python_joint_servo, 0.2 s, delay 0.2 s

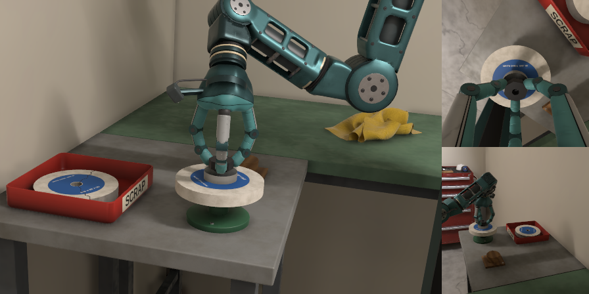R joints -5 4 117 43 -110 114, 381 98 109, 0 0 -100, 0 -100 0, 34, tips 0 -26 151, 22 13 152, -22 12 152. Torso joints 791. Base. Camera 365 1029 434, 2 -95 -31, -100 -4 6
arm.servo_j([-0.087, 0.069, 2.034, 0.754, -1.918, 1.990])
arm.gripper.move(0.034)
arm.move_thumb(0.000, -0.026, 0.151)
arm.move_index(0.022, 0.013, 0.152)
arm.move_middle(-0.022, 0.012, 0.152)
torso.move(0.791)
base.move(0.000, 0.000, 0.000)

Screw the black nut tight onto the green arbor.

arm.servo_j([-0.121, -0.014, 2.135, 0.571, -1.667, 2.349])
arm.gripper.move(0.019)
arm.move_thumb(0.000, -0.009, 0.144)
arm.move_index(-0.001, 0.000, 0.139)
arm.move_middle(0.001, -0.001, 0.139)
